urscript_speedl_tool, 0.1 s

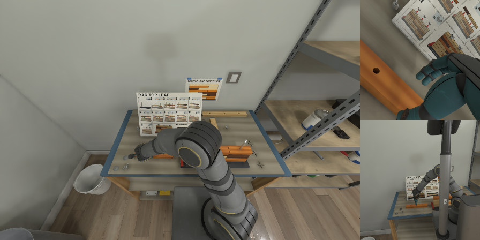R -161 652 354, 0 100 0, 4 0 100, 54, tips 13 6 105, 18 72 105, 3 72 105. Base. Head 0 47. Camera 712, 0 73 68, 100 0 0

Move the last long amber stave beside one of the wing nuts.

speedl(in_tool([0.001, 0.002, 0.070, 0.00, 0.00, 0.00]), a=5)
rq_move(85)
set_thumb([0.000, 0.000, 0.000])
set_index([0.000, 0.000, 0.000])
set_middle([0.000, 0.000, 0.000])
set_base([0.000, 0.000, 0.00])
set_head([0.00, 0.00])
